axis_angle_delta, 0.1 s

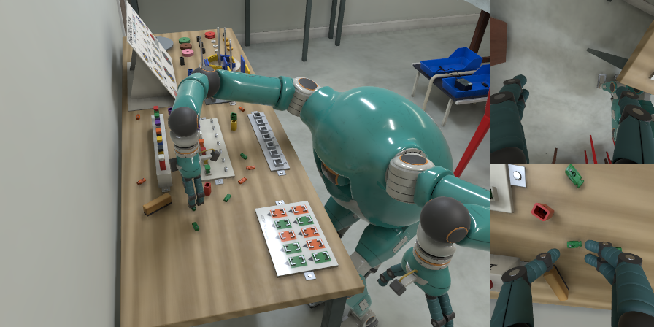R 580 -75 844, 0 0 -100, 10 100 0, 36, tips 0 -27 145, 12 26 147, -12 26 147. L 375 494 915, -1 0 -100, 0 -100 0, 126, tips 0 75 145, 12 -74 147, -12 -74 147. Base. Camera 883 767 1640, -38 -69 -61, -87 49 0

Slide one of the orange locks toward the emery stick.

right position: 1.2 -0.7 0.6; rotation: 0.00 0.00 1.00 0.5; gripper: 3.5; thumb: 0.0 0.1 0.0; index: 0.0 -0.1 0.0; middle: 0.0 -0.2 0.0
base: 0.0 0.0 0.0
